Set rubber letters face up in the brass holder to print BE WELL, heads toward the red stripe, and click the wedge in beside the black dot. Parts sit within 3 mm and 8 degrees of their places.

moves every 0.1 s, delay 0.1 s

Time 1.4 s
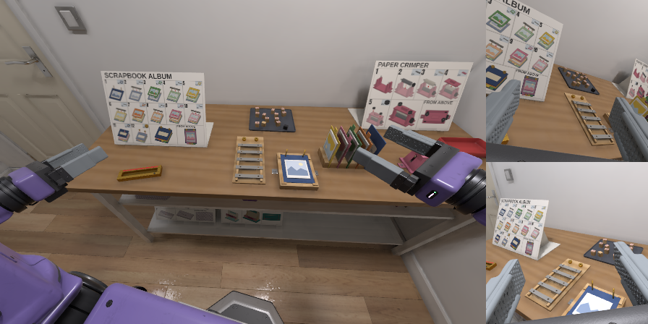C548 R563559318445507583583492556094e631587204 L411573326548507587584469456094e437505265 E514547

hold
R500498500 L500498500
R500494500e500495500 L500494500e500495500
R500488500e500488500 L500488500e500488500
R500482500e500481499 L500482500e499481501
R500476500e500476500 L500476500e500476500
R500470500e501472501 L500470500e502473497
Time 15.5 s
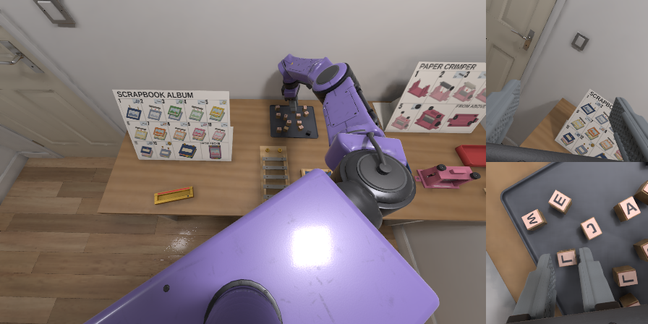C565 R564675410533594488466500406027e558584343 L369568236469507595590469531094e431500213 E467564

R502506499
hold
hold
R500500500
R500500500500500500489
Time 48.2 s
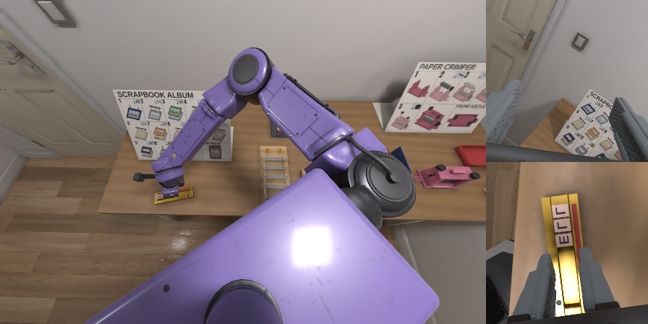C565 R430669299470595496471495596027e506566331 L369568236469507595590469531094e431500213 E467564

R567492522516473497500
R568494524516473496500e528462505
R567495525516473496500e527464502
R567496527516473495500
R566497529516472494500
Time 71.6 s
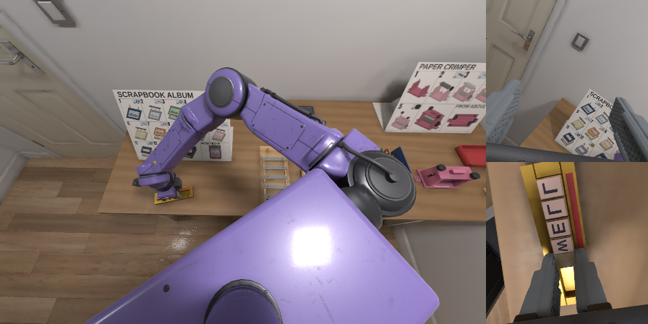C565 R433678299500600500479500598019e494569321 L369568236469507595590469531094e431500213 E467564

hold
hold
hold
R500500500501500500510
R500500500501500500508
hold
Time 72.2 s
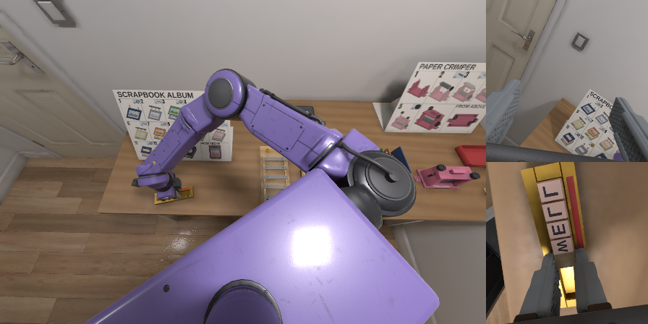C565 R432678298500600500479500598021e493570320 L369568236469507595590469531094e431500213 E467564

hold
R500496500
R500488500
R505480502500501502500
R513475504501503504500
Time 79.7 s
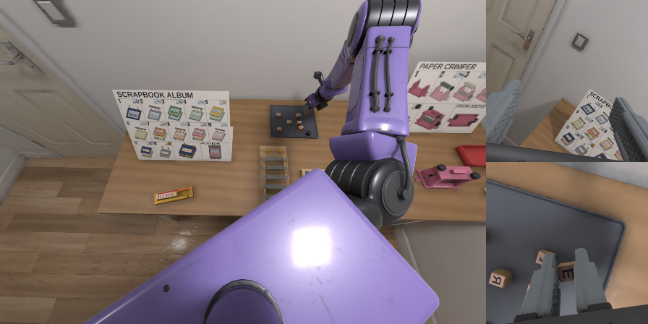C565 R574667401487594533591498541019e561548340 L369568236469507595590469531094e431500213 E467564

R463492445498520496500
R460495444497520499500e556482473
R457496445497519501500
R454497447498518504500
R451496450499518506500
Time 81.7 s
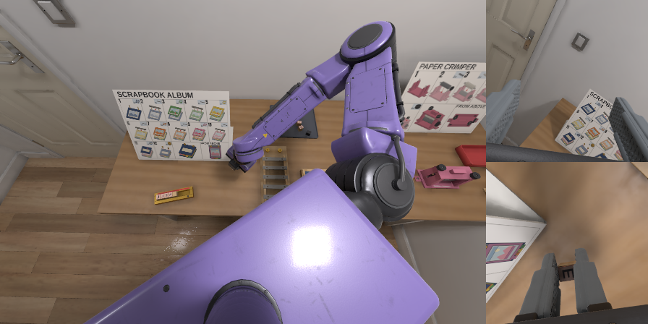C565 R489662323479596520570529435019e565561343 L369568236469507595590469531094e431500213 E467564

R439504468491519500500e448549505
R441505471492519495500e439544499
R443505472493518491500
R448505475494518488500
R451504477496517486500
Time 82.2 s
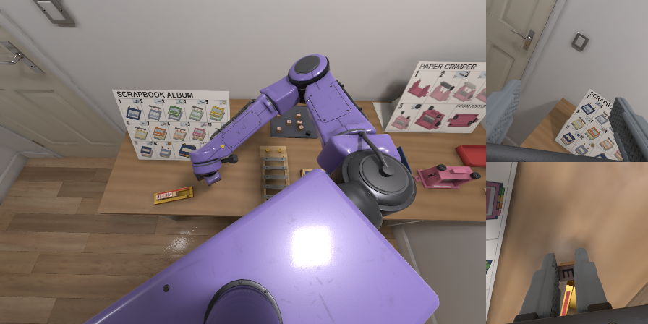C565 R464664311490599514550517415019e540579344 L369568236469507595590469531094e431500213 E467564

R456504480497516484500
R459504483498514482500
R463505485499513481500
R465505486500512481500
R471505488501511484500
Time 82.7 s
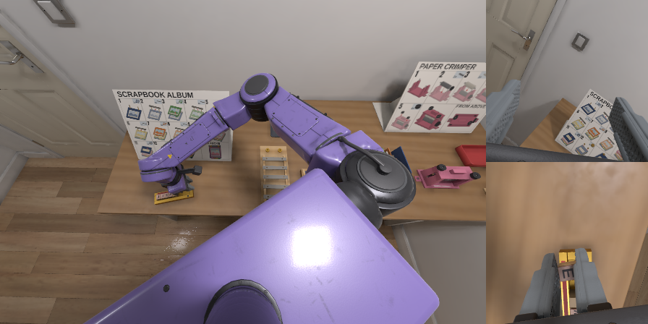C565 R447666303518598510532503405019e510583333 L369568236469507595590469531094e431500213 E467564

R476506491502509487500
R484506494502506490500
R489506497501504493500
R494504499
hold
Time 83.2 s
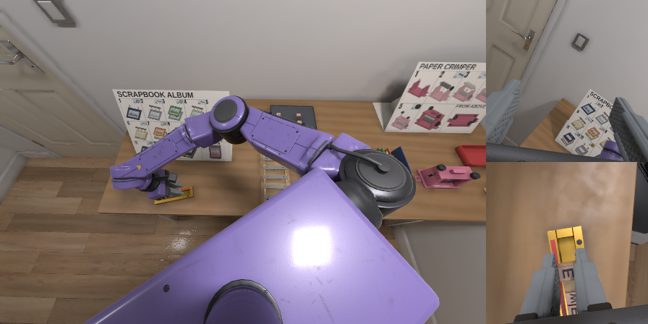C565 R438669300536593508522500402019e493586318 L369568236469507595590469531094e432500213 E467564

hold
hold
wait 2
R500504499
R500508499500501500500
R500511499
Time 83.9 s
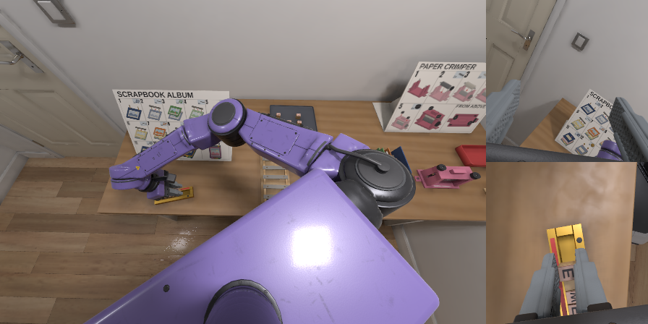C565 R438670299536593508521500402019e492586316 L369568236469507595590469531094e431500213 E467564

R499510500
R499509501
R500508500
R500508501
R500507500
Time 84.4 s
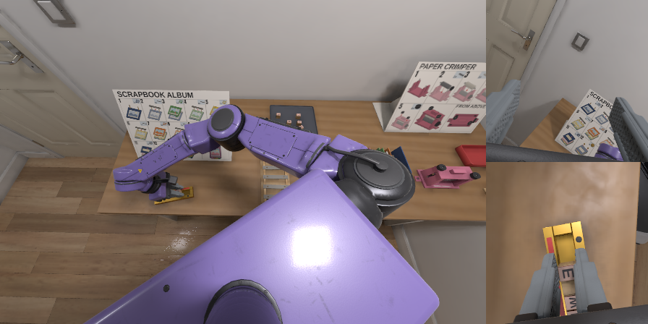C565 R437674299537593508521500402019e492589314 L369568236469507595590469531094e431500213 E467564

R499507500
R499506499
R498504499
R498502499
hold
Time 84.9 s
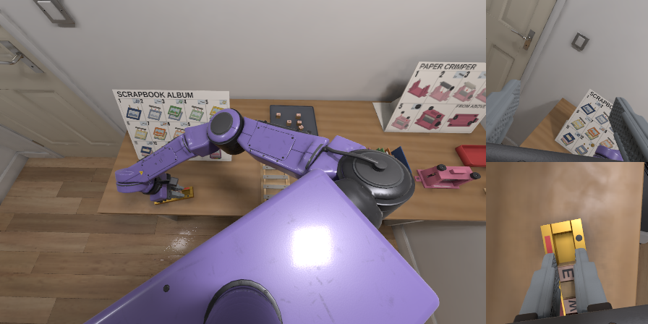C565 R437677299536593508521500402019e491591313 L369568236469507595590469531094e431500213 E467564

hold
hold
R500500500500500500510
R500500500500500500508
hold
hold
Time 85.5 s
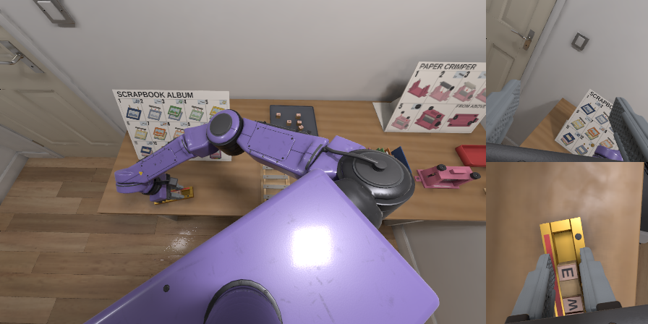C565 R437677299536593508521500402027e491591312 L369568236469507595590469531094e431500213 E467564

R500496500
R500488500
R502481501499499502500
R506478503499497505500
R513480506499494510500
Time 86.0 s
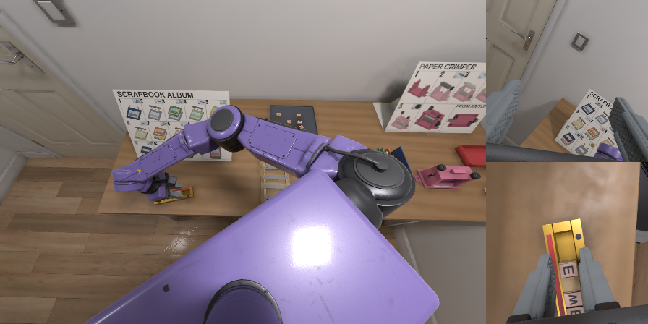C565 R437673299535593508521500402027e492589314 L369568236469507595590469531094e432500213 E467564

R520485509499492514500
R525489511498490517500
R528493512499488519500
R530494512499487519500
R532495513500486518500
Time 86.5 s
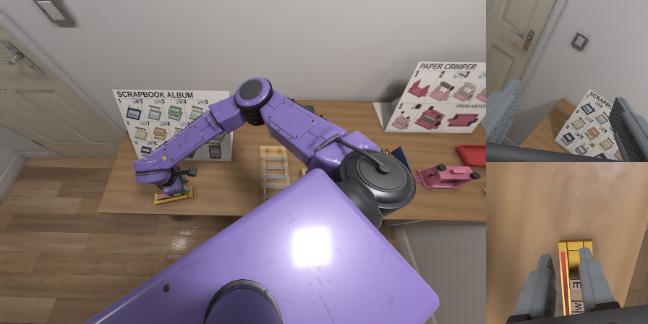C565 R446667303512599510534505406027e507584331 L369568236470507595590469531094e431500212 E467564

R534495514501486517500
R537495516503485516500
R541495518504484515500e571498517
R546496521505482513500e575498511
R551496523506481509500
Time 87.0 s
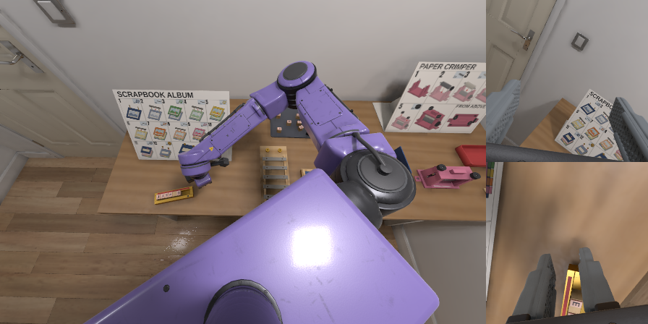C565 R461665310485598513551519416027e534582343 L369568236470507595590469531094e431500213 E467564

R555497526508480505500
R558497527509480500500
R559498528509480496500
R559498528509480493500
R559499529509481491500
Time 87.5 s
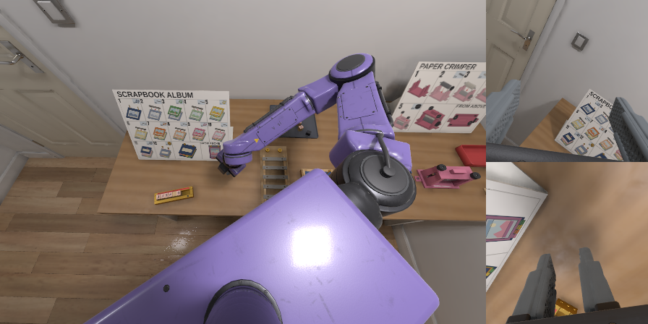C565 R484663322476595518572530437027e565577343 L369568236470507595590469531094e431500213 E467564

R558500530509481490503
R558500531509481489500
R557500533508481488500
R557501533507481487500
R557502534506482487500
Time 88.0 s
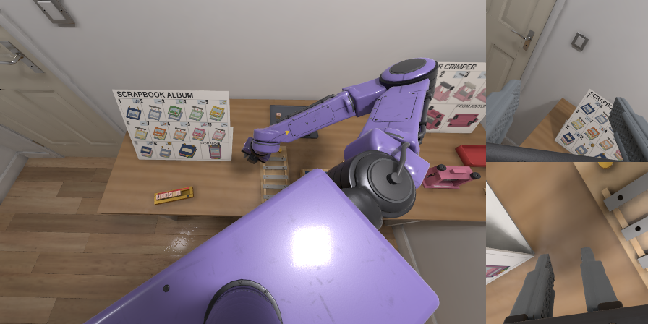C565 R509663335483596524590525464030e590572332 L369568236470507595590469531094e431500213 E467564

R557502534506482487500
R558502536505482487500
R557503536505481487500
R557504537503481487500
R557504538502480487500e518507468
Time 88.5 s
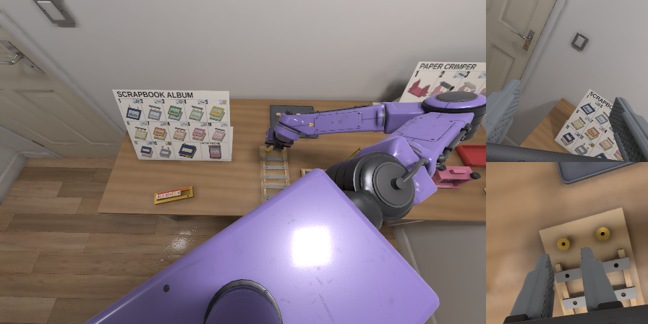C565 R532664349493596528599510492030e608576313 L369568236469507595590469531094e431500213 E467564

R557504539501480489500e514502473
R556505539501479491500
R554506539501479495500
R553507540501479498500
R547508538501480501500
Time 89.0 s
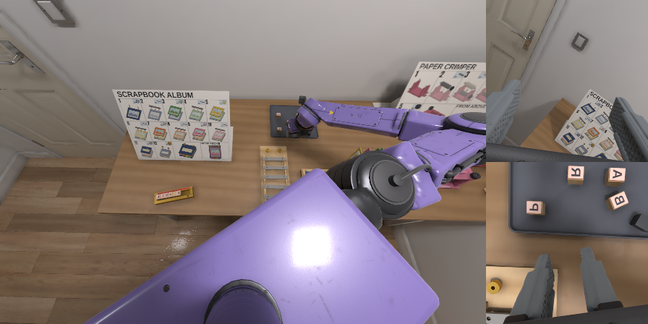C565 R555666365496596528597497523030e615578301 L369568236469507595590469531094e431500213 E467564

R540509533501483503500
R529509525501487503500
R519509517501491503500
R510507509501494502500
R505505504
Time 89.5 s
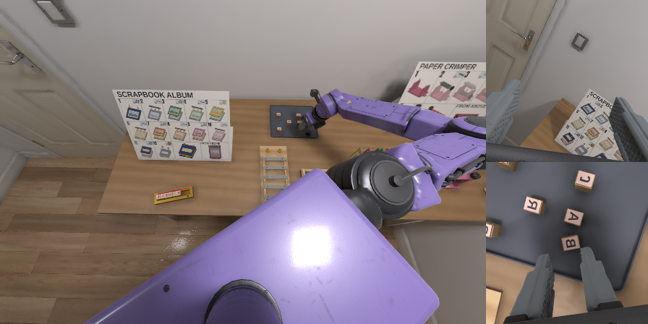C565 R569670377487595527590500543030e615579299 L369568236469507595590469531094e431500213 E467564

hold
hold
hold
R500502501501500500497
R499506501
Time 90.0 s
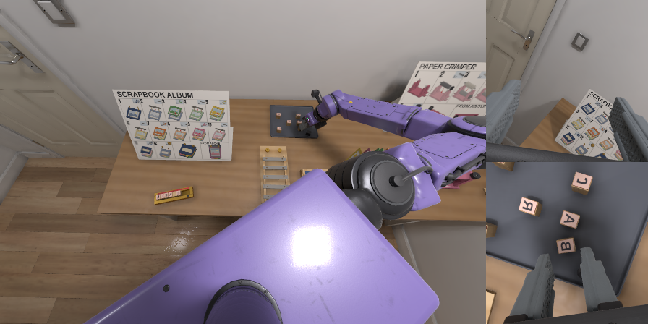C565 R570671378486595527590501544029e615579299 L369568236469507595590469531094e431500213 E467564

R499510503501501499500
R498513503
R498513504
R498513503500500500500
R499509503
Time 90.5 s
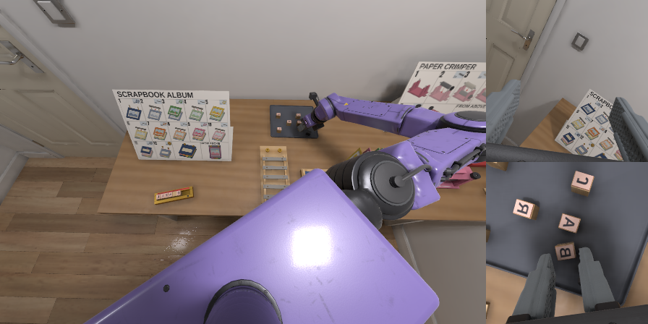C565 R570675379487595528590500543027e614578302 L369568236469507595590469531094e431500213 E467564

R499506502
hold
hold
hold
R500500500500500500489
hold
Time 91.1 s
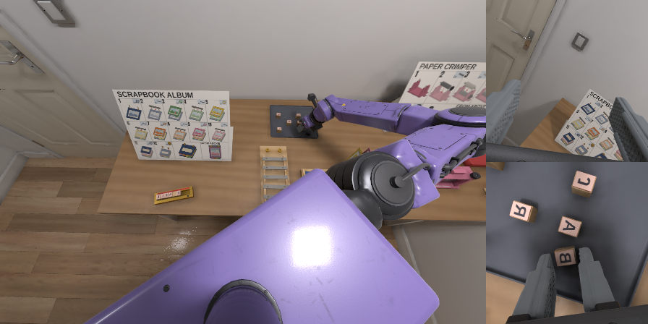C565 R569678380487595528590500544027e613578305 L369568236469507595590469531094e431500213 E467564

hold
hold
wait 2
R500492500
R499484499
R496474496500499499500
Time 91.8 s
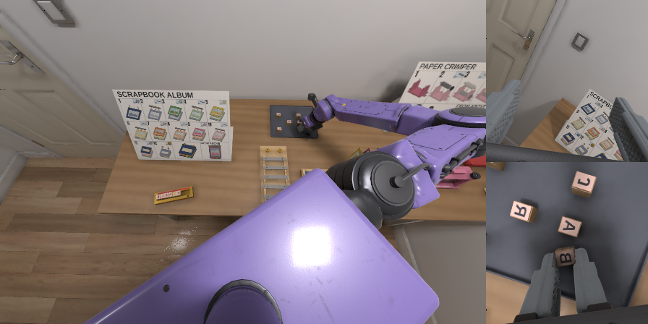C565 R569676380487595528590500544019e613578305 L369568236469507595590469531094e431500213 E467564

R490469491500497497500
R478472480500493494500
R465479469501489491500
R455487462501486489500
R451490460502484489500
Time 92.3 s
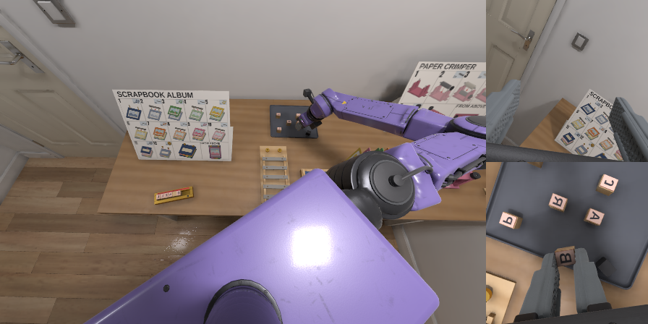C565 R561666373491596528586493551019e615578299 L369568236469507595590469531094e431500213 E467564

R449493460502484491500
R448494460502483493500
R447496460501484495500
R446496461500483497500
R445497462499483499500
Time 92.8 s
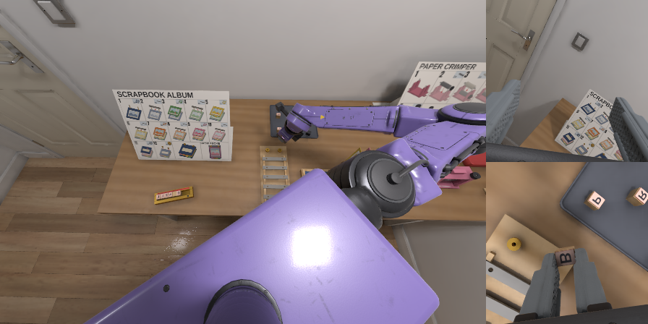C565 R540663356496595529570482569019e612576306 L369568236469507595590469531094e431500213 E467564

R445497462499482501500
R444498462499482502500
R444499463499482502500
R443500463498482502500
R442500464498482502500e451498542
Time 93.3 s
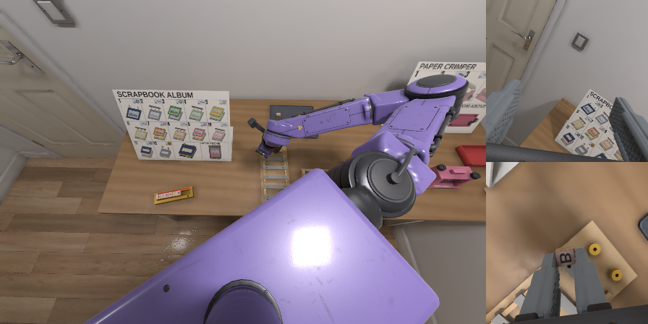C565 R516662340488596527549483585019e601574322 L369568236469507595590469531094e431500213 E467564

R441500465498482503500e445500539
R441500466498482503500e442503534
R441501467498482503500
R441501467498482503500
R440502467497482503500
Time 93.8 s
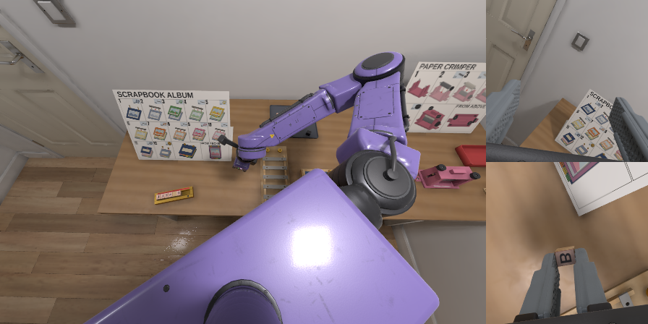C565 R492662325479596520526486596019e577574339 L369568236469507595590469531094e431500213 E467564

R439503468497482503500
R439504470496482502500
R439505470495482502500
R439506471494482502500
R440507471493482503500e451516496
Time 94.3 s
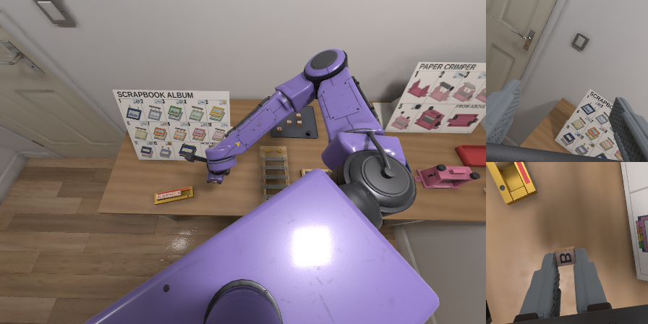C565 R467664311473596508500491600019e550576345 L369568236469507595590469531094e431500213 E467564

R447508476493484503500
R457509480494487503500
R470509488496491502500
R480508492497495502500
R490506497
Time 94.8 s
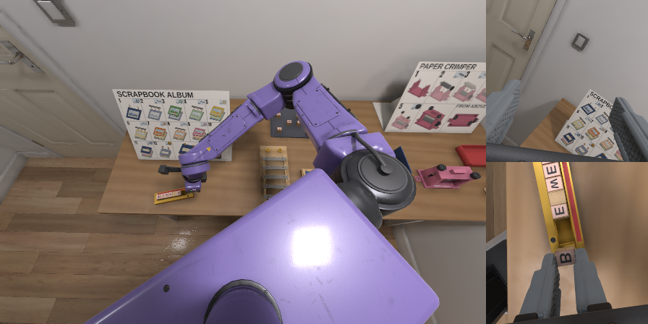C565 R448668301470595495480499598019e532582342 L369568236469507595590469531094e432500213 E467564

R496503500499499501500
hold
hold
hold
hold
R500500500
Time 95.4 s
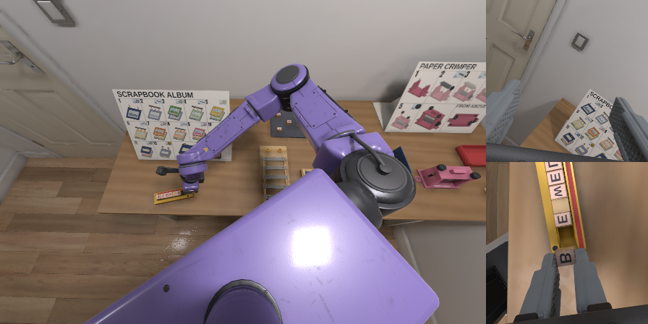C565 R446669301469595493479500598019e530583342 L369568236469507595590469531094e431500213 E467564

R496500499
R490501499
R486502498501500499500
R485503498
R489504498
R494506499
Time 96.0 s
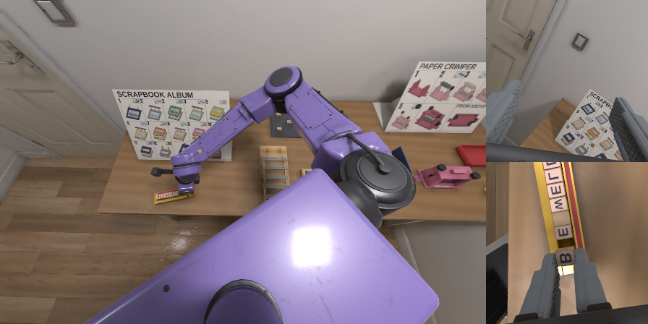C565 R441670300470595494479500598019e526584340 L369568236469507595590469531094e432500213 E467564

R498508500
R500510500
R500510500
R500509500
R500508500
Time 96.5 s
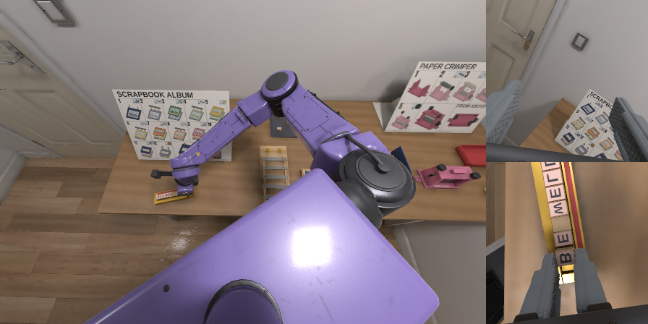C565 R440673300470595494479500598019e524586339 L369567236469507595590469531094e431500213 E467564

R501507500
R500507500
R499506500
R498505500
R498503500
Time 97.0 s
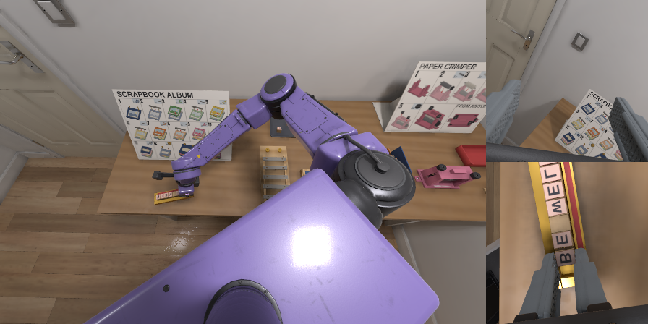C565 R440676300470595494479500598019e524588339 L369567236469507595590469531094e431500213 E467564

R498502500
hold
hold
hold
hold
R499500500500500500508
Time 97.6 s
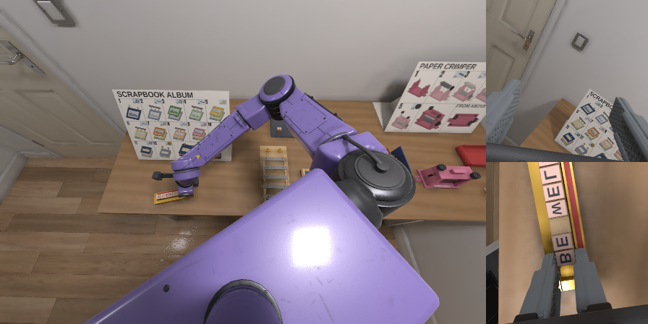C565 R440677300470595494479500598019e523588338 L369567236469507595590469531094e431500213 E467564

hold
hold
hold
R501496500
R501489500
R506480502501499500500
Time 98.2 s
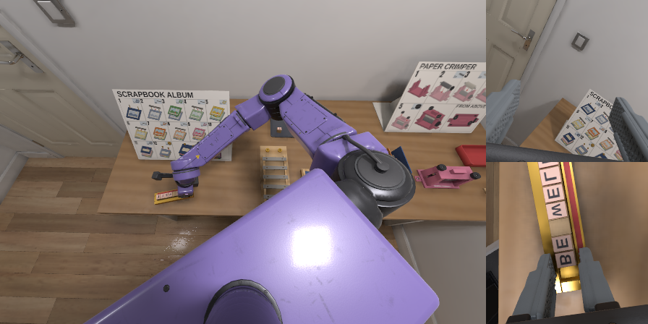C565 R440677300470595494479500598027e523588338 L369568236469507595590469531094e431500213 E467564

R514475506502498500500
R528475512505496498500
R544480520508494497500
R556486525510492496500
R563491528510491496500
